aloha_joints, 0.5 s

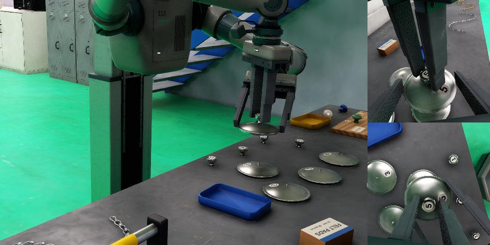R joints -66 139 61 85 109 -79 -24, 678 -320 137, -1 0 -100, -88 48 1, 35. L joints 71 0 -75 79 -118 41 7, 677 -318 116, 29 -82 -50, -94 -34 0, 97. Torso joints 653. Camera 1195 -1265 413, -60 76 -27, 78 63 4
[1.242, -0.001, -1.305, 1.381, -2.057, 0.708, 0.116, 0.76, -1.158, 2.433, 1.065, 1.476, 1.908, -1.387, -0.415, 0.27, 0.653]

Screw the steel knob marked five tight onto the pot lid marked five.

[1.242, -0.001, -1.304, 1.381, -2.057, 0.707, 0.116, 0.68, -1.165, 2.428, 1.081, 1.483, 1.891, -1.393, -1.611, 0.27, 0.653]
